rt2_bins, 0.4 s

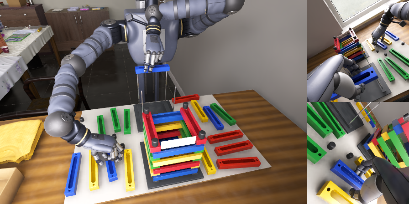R 672 -279 27, 20 4 -98, -16 99 0, 36, tips 15 21 124, 24 72 125, 6 72 126, -10 41 66, -22 39 60. L 386 -88 233, 1 -20 -98, -100 -1 -1, 22, tips 15 -29 124, 24 -66 125, 6 -66 125, -10 -42 56, -22 -42 51. Base. Camera 1057 -193 564, -78 15 -61, 20 98 0

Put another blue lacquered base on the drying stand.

0 128 128 128 128 128 128 158 128 128 128 128 128 128 128 128 128 128 128 128 128 128 128 128 128 119 129 127 130 234 128 128 128 128 128 128 128 128 128 128 128 128 128 128 128 128 128 128
